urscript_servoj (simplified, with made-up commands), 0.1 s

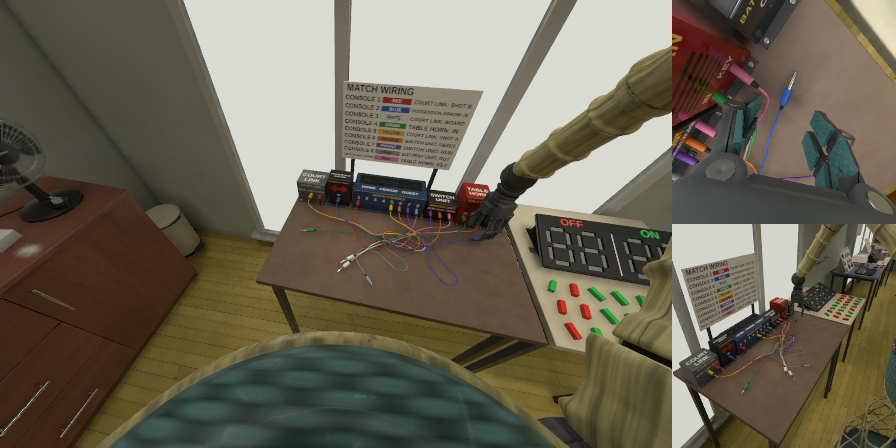R joints 134 23 -11 101 -15 -30 66, 699 -495 76, 0 0 -100, -97 -23 0, 64. Torso joints 629. Base. Camera 129 4 696, 67 4 -74, 6 -100 0
servoj([2.3468, 0.4024, -0.1947, 1.7652, -0.2689, -0.5304, 1.1470])
rq_move(109)
set_torso([0.629])
set_base([0.000, 0.000, 0.0000])

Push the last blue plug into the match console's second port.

servoj([2.3220, 0.3947, -0.2013, 1.7640, -0.2387, -0.5121, 1.1878])
rq_move(200)
set_base([0.000, 0.000, 0.0001])
